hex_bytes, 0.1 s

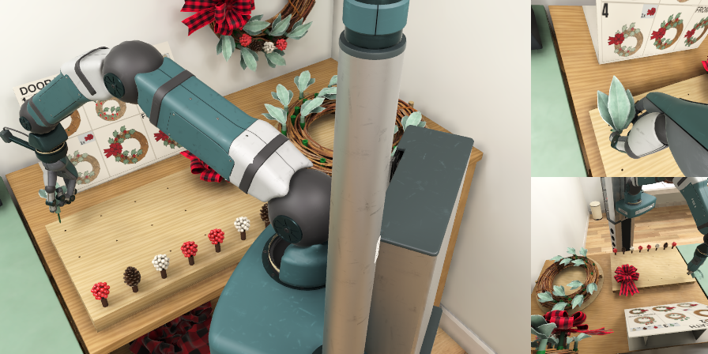R -501 860 942, -26 80 -54, 35 60 72, 0, tips 18 50 120, 17 70 108, 6 43 74. Base. Camera 940, -2 64 77, 100 3 0

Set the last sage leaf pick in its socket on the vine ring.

7BB7A67187FF7C27A3FFF800800800800800800800800800800800800
